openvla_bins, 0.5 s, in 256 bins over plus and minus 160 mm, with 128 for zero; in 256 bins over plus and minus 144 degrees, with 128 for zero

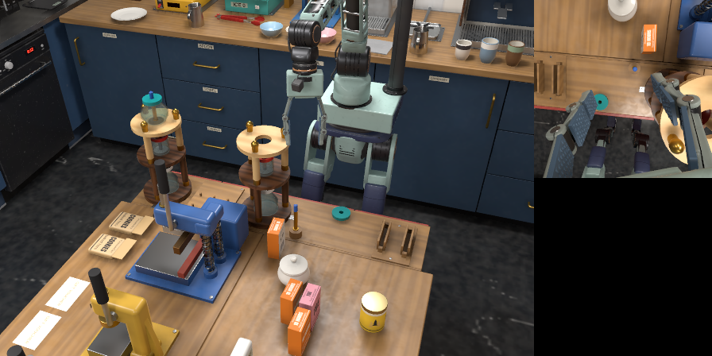R 103 -111 1520, 3 91 40, -100 1 3, 76. Base. Camera 1172, -3 -80 -60

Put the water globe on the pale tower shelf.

210 185 75 117 125 125 140 128 128 128
